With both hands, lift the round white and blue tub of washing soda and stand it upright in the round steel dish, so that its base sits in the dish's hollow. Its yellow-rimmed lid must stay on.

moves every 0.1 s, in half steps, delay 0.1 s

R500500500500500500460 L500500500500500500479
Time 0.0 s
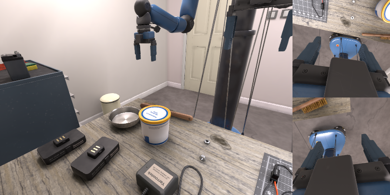C525 R498532444500600500425500566094e559492492 L561510341500600500425500566094e616474395

R499498492498498500460 L496500503498502502500
R495496481494494503460 L490500504497506507500
R490494463486490504500 L481504509496514513500
R487490443481484505460 L472506512493520519500
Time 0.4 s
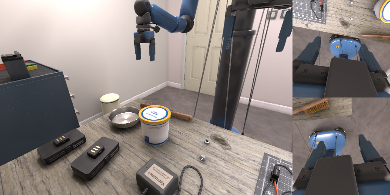C525 R496531440498600495422502563067e558492491 L559511342495600498429498570081e617476396

R483488430477480508460 L466506515490524524500
R482486426475478510460 L464506516490524526500
R482486426475478510460 L464508516490524526500
R482486424475478508500 L462508516488526526500
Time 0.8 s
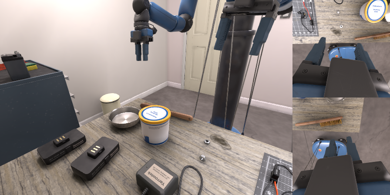C525 R492528424494597477413506548012e555490488 L551512346476597493444491582073e621480401

R482486424475478508500 L462506518488526524500
R482486426475478508500 L462504518490526524500
R482484426475480508500 L462506518490526526500
R484484424475480510500 L464504518490526526500
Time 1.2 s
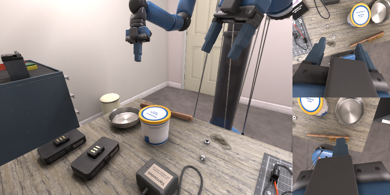C525 R488525407494591458406508532000e551488483 L543514350456590492463490592073e625484406

R484484426475478510500 L465504520490526526500
R484484426475478508500 L464504518490526526500
R484484426475478508500 L465504520490524526500
R484484426473478508500 L465504520490524526500
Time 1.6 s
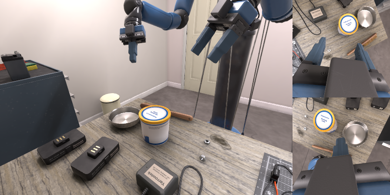C525 R485522390497581441401506514000e545485478 L535515354439579496484492598073e628486408

R485484427475478508500 L465506520490526526500
R485484431477480508500 L467502519490524526500
R489486443481484507500 L472502516491520522500
R492490461485488506500 L481502511494514513500
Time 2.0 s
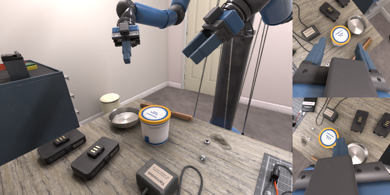C525 R482519375502570428400502498000e539479471 L527516358425566503503499600073e630487410

R497494480 L491500505497508507500
R499498494
hold
hold
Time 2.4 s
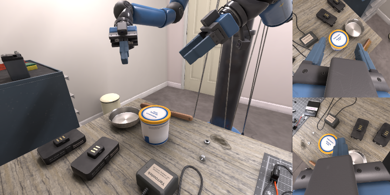C525 R481518372503567426400500496000e538478470 L526516359423564505506500600073e630487409

hold
R500502502 L500504502
R500512502e500514502 L500514502e502514502
R500526500e500528500 L500526500e500528500
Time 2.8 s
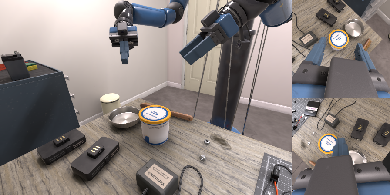C525 R481519372503567426400500496000e538479470 L526517359423564505506500600073e630488410

R500538500e500538500 L502536500e500540500
R500544500e500542500 L500544500e502542500
R500550500e500542500 L500552500e502542502
R500546500e500540500 L500546500e500542500
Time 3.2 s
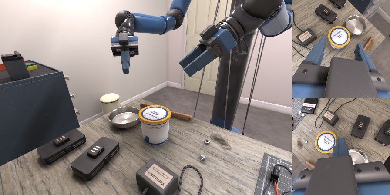C525 R481529372503567426400500496000e538488470 L526527359423564505506500600073e630497410

R500542500e500540500 L500542500e500542500
R500542500e500542500 L500540500e500542500
R500540500e500542500 L500540500e500542500
R500538500e500542502 L500538500e502542500
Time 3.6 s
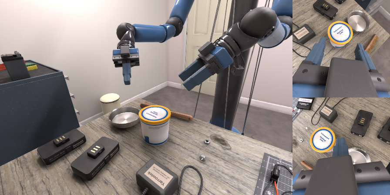C525 R481539372503567426400500496000e538497470 L526537359423564505506500600073e630506410

R500538500e500542502 L500538500e502542502
R502542502e500542502 L502542500e502542502
R502542502e500542502 L502542502e502542502
R500540500e500540500 L500538502e500542500
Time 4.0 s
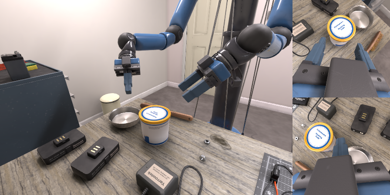C525 R481548372503567426400500496000e538507470 L526546359423564505506500600073e630515410

R500538500e498540500 L500538500e500540500
R500538500e500540500 L500538500e500540500
R500532500e500540500 L500532500e500540500
R500518500e500534500 L500520500e500532500
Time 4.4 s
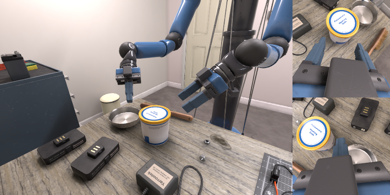C525 R481556372503567426400500496000e538516470 L526554359423564505506500600073e630524410

R500506500
hold
hold
hold
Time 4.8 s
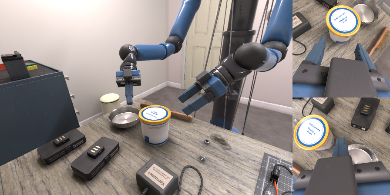C525 R481557372503567426400500496000e538517470 L526555359423564505506500600073e630526409

hold
R504514499 L498514500
R506530497 L494530501
R511546492 L488546502
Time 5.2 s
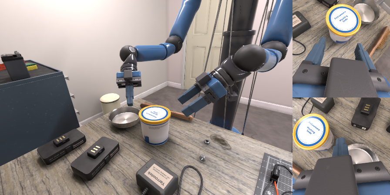C525 R482560372503567426400500496000e538518470 L526558359423564505506500600073e630526409

R514554488 L484554500
R516550483 L476550502
R517540481 L472538502
R517526481 L470526503
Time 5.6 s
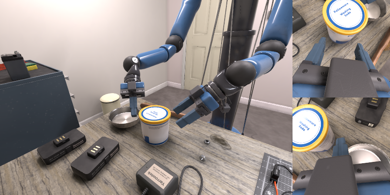C525 R485571368503567426400500496000e538517468 L520569359423564505506500600073e626524408

R518516483 L470516501
R516508485 L474508502
R515504490 L480502501
R513500492 L484500502
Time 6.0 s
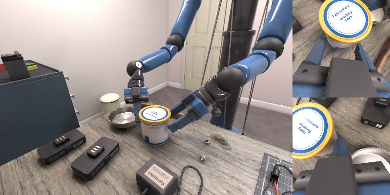C525 R488574365503567426400500496000e539516466 L515571359423564505506500600073e621522406

R514498496 L486498502
R516498500 L490496502
R518494499 L488494502
R518486497 L488484502
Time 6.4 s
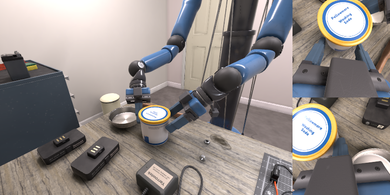C525 R489573365501568426400499497000e541517466 L514571359424565505507500600074e621521406

R516474498 L488472502
R516458500 L488450502
R516444500 L488436504
R516442500 L488434504
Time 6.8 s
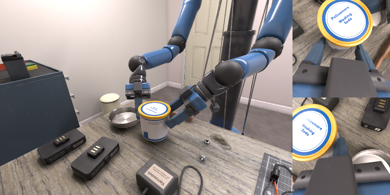C525 R489565365501568426400499498000e542518467 L514563359424565505506500600074e621521406

R516450500 L488442502
R516470498 L488462502
hold
R516496498
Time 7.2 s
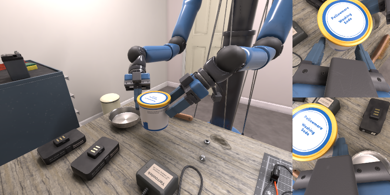C525 R489559365501568427400499498000e542518468 L514557359424565505506500600074e621521406

hold
R514494500 L486490504
R504490510 L476482514
R489484522 L462476526
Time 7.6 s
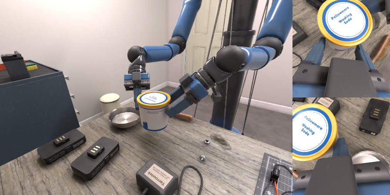C525 R488558365501568427400499498000e542518468 L513556360424565505506499600074e620521406

R468480541 L440472546
R450480556 L422474561
R439488566 L412480570
R438496568 L410488573
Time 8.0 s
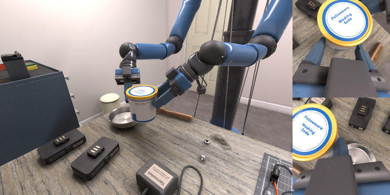C525 R475555377501568426400499498000e536517472 L500553372425565505506500600074e613518409

R440504568 L412494572
R445510563 L417500567
R463520548 L435508551
R482528529 L455516533
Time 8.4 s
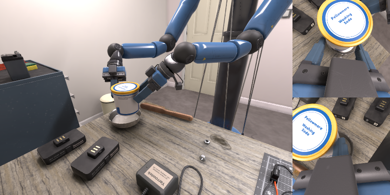C525 R460558391501567426400499498000e528515476 L485556385425566505506500600074e603513413

R500538512 L472526516
R512542502 L483532507
R516538498 L488528502
R518530497 L488522502
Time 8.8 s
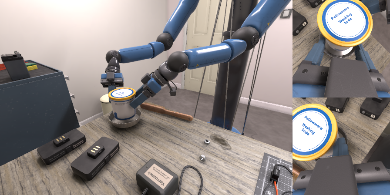C525 R458566393501568426400499498000e526513476 L483564387425565505507500600074e601511413

R516522500 L488518502
R518518499 L490512502
L488500502
hold
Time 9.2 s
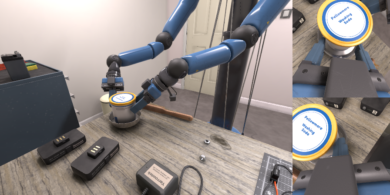C525 R458570393500567426400498498000e525512476 L483568387424565505507500600075e599510412

hold
hold
R492502511499510496540 L498498500500498502520
R468502529497524496540 L510498500
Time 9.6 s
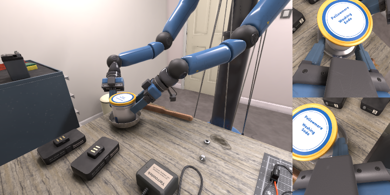C525 R457570393498567426400499502000e526513476 L483568388424564505507500600073e600510412

R462496556498528498540 L536494498
R471486577500526500540 L558490497
R492472582500518500540 L566472496
R509454573500512500540 L564456498
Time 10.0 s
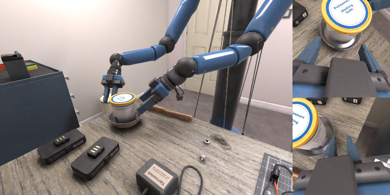C525 R452567409485567427402500521041e533520485 L493565387423564505506500600094e612519415

R519446556500506500540 L552448498
R522446539500504500539 L536444496
R518454524 L520452497
R512466514 L510466498
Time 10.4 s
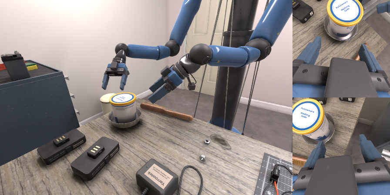C525 R456556418482567428403500525094e540525491 L502554386423564505506500600094e619524417

R507482505 L504482501
hold
L500500500
R500498500
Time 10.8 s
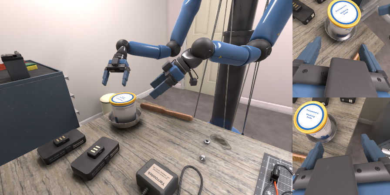C525 R457554419482567428403500524094e541526491 L502552386423564505506500600094e619524417

hold
hold
hold
R500500500
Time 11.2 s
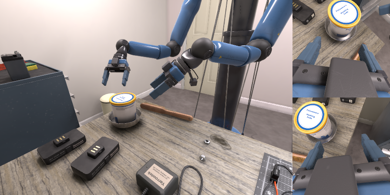C525 R457554419482567428403500524094e541526491 L502552386423564505506500600094e619524417

hold
hold
hold
hold
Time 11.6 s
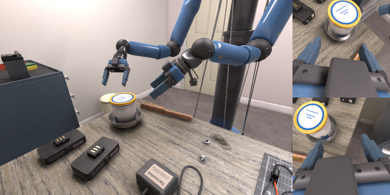C525 R457554419482567428403500524094e541526491 L502552386423564505506500600094e619524417

done
